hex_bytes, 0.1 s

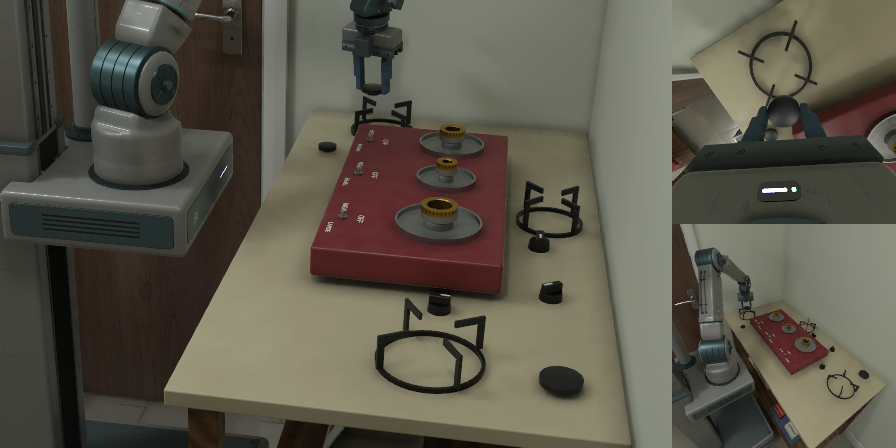R 97 688 2121, 7 99 11, 87 0 -49, 46. Base. Camera 1627, 1 42 91, 100 -3 0

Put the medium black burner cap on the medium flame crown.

7A190779A7FB80082FACB800800800
